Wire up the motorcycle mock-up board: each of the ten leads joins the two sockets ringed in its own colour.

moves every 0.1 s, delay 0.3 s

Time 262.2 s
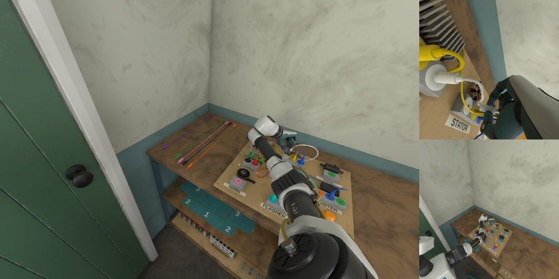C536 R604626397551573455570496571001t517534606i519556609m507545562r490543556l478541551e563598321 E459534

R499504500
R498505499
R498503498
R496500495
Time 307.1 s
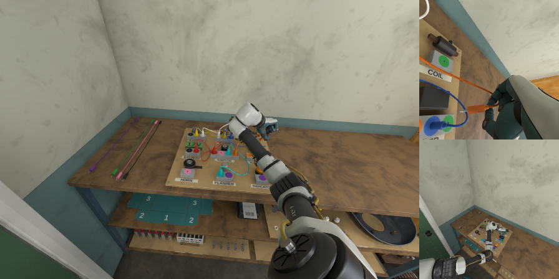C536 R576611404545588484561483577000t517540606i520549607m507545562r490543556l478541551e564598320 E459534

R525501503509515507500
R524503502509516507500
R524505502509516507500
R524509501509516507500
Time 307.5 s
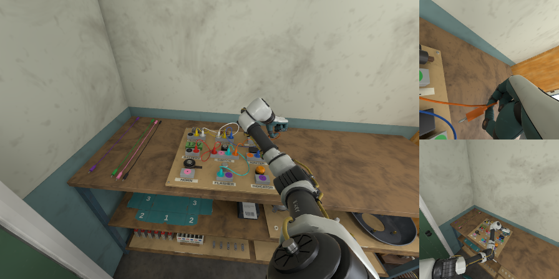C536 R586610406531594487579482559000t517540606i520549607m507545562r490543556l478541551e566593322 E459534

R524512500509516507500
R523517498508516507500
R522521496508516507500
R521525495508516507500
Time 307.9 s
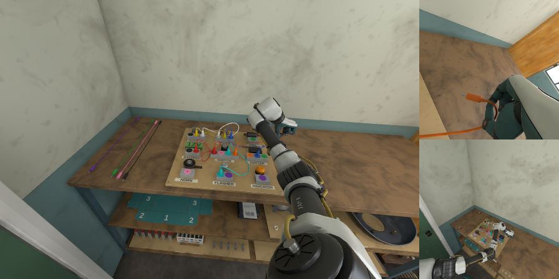C536 R596614408518598493592485536000t517540606i520549607m507545562r490543556l478541551e567590323 E459534

R521528493508516506500
R519529492508516506500
R517528491508516506500
R511519493506511504500
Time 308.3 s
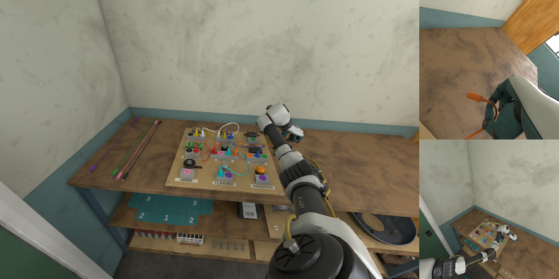C536 R605625408507600502599493511000t517540606i520549607m507545562r490543556l478541551e568590323 E459534

R504507495
R500499496500501500500
hold
hold
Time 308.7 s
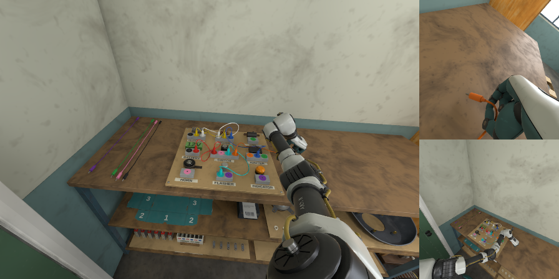C536 R611636406501599511600500492000t517540606i520549607m507545562r490543556l478541551e568591322 E459534

hold
hold
hold
R498497496
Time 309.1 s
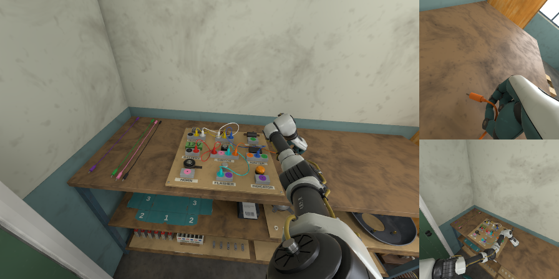C536 R611636406501599510600500492000t517540606i520549607m507545562r490543556l478541551e568590322 E459534

hold
hold
R500498497
hold
Rt502512493i502490494
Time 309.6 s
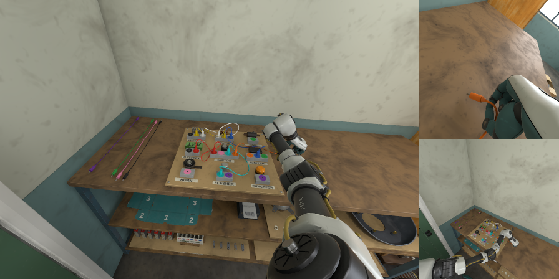C536 R611636406501599510600500492000t517540606i520549607m507545562r490543556l478541551e568591322 E459534

Rt502507500i500497504m500499503r500499501
Rt501489515i497517517m499498526r500494515l502495505
Rt494465519i498542519m498522555r499507549l503495530
Rt498455513i501547510m497556555r495546563l499518552
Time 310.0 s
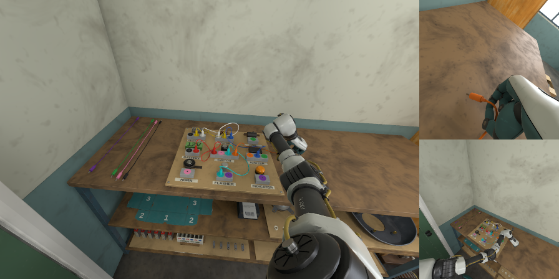C536 R611636406501599510600500492000t517540606i520549607m507545563r490543556l478541551e568591322 E459534

Rt499463502i501531500m499555532r495564545l491557546
Rt502480497i504515498r499551515l491566519
Rt501491498i503509498m500516500r501526499l495544497
Rt500496499m500510500r502511498l500514495
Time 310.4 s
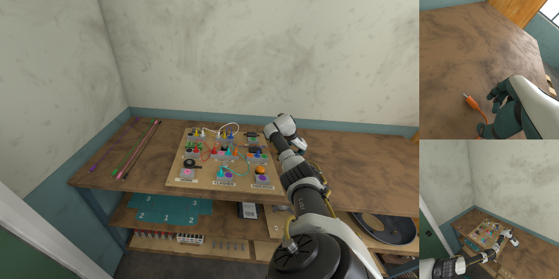C536 R611636406501599510600500492070t514502626i518594627m504579624r488566618l478545597e568591322 E459534

R499495495l500505497
R499483489496503497500l500504498
R499470482492505494500r500501500
R497465478490506494500
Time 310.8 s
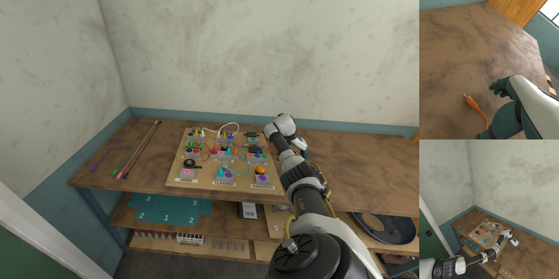C536 R611636406501599510600500492096t515488623i521606624m504605626r488605622l473600605e569591321 E459534

R497466477491506494500
R497478484495505496500
R499491492498502499500
hold
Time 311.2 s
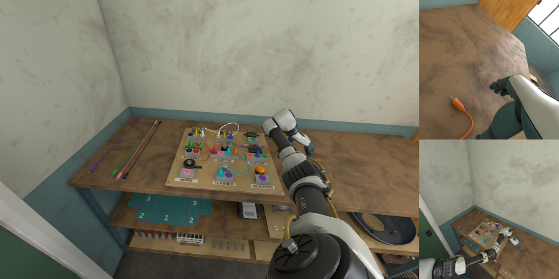C536 R610624399509600499599491485096t515488623i521606624m504606626r488607621l472604602e570588322 E459534

hold
hold
hold
Rm500499500
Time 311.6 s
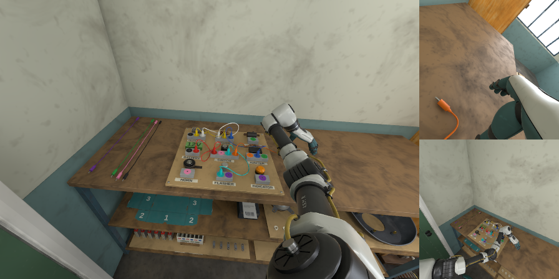C536 R610621397511599495598489483096t515488623i521606624m504606626r488607621l472604602e570588322 E459534

Ri498500500m500482499r500492501l500498501
Ri496500500m500455486r500462497l501480507
Ri495500500m501444461r501438471l505449498
Ri496500500m502462454r502448450l507439471
Rm502485466r502475455l505462454
Rm501497486r501496477l501488464
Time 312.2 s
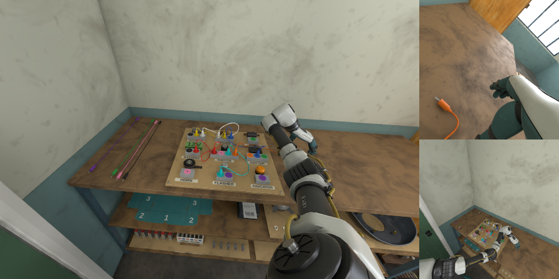C536 R610621397511599495598489483085t515488623i518606624m504570617r488579621l473590608e570588322 E459534

Rm500499496l500500484
Rr500501495l501500495
R499494500499496500500t500511501i500484500l501500497
R498486504496490501500t500512501i500483499
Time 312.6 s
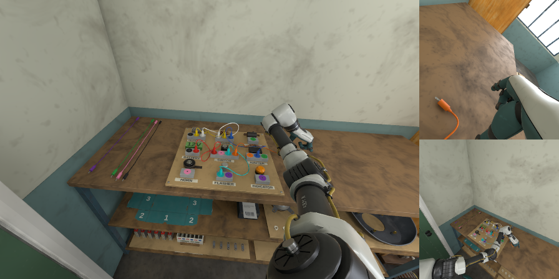C536 R610621397511599495598489483072t515488623i515606624m506544575r490540570l478539564e570588322 E459534

R498480507494486502500t500512500i500486494
R497480508493484502500t500510496i501486483
R497480508493484501500t500512490i501488486
R497479507493484501500t501512484i501490491
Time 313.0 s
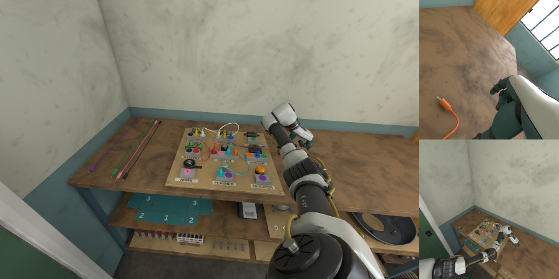C536 R610618398510599492599489493053t515499624i515589623m506543575r490540566l479539560e568586324 E459534

R497479507494483502500t501510486i501491498
R498479506494483502500t501511492i501495499
R502480504494484502500t501510497i501495500
R506480502493484502500t500504499i500496500
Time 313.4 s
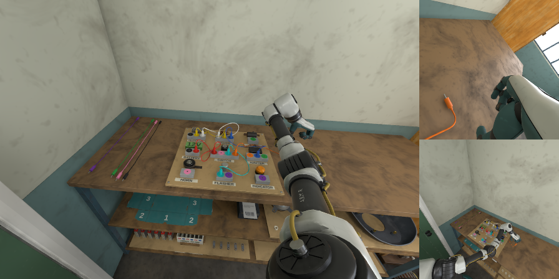C536 R609609403510598483598493521027t516516609i517572608m506543575r490540566l479539560e565582327 E459534

R506483501495487502500i500497500
R503491499t500499500
Rt500503500
R500498497500500500500t501504500
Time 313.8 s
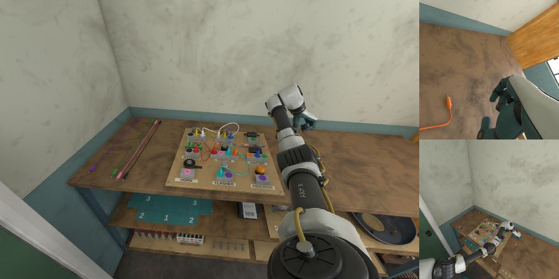C536 R610602405511597477591499541017t517524606i517567608m506543575r490540566l479539560e563577330 E459534

Rt500501500i500498500
Rt500504499i501494498m500500498r500500498l500501498
R496506499504503500500t500502499i500498499m500500499r500500499l500501500
R491520503509508499500t500501500i499502500r500500501
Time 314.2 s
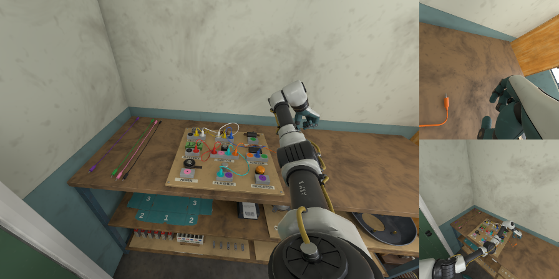C536 R611601405511597476590500543014t517526606i517567608m506543575r490540566l479539560e563576330 E459534

R491530505513512499500i499503501m500500501r500500501l500500501
R493533504515513500500
R496532502516513501500
R498531500516512502500
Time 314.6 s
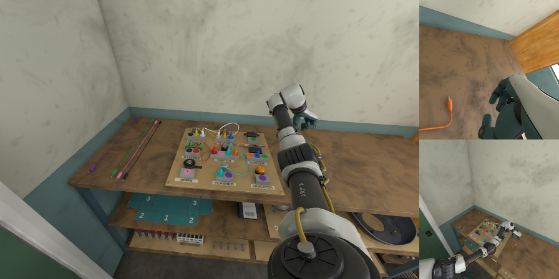C536 R609607407511598484593496536012t517528606i517565607m506543573r490540566l479540559e564582328 E459534

R500530498516512503500
R501529496515513503500
R503528495515513503500
R504525494515512504500
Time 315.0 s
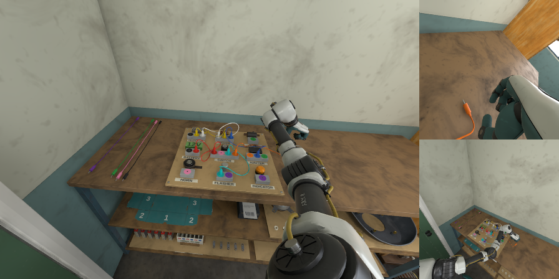C536 R607622410508600504598491517012t517528606i517566608m506543574r490540566l479539560e572588321 E459534

R508519493516512505500
R513512492516512505500
R512506492512510504500
R506500495
